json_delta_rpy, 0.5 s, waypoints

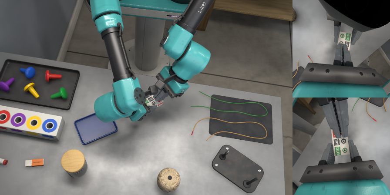R 710 29 104, -45 56 -70, 79 62 -1, 40. L 690 69 136, 36 -45 -82, -79 -62 0, 1. Camera 1167 20 1071, -45 0 -90, -10 99 5

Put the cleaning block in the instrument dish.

{"right": {"position": {"x": 0.0, "y": -0.1, "z": 0.3}, "grip": 0.28}, "left": {"position": {"x": -0.1, "y": 0.0, "z": -5.5}, "rotation": {"roll": 0.0, "pitch": -0.1, "yaw": 0.0}, "grip": 0.00}}
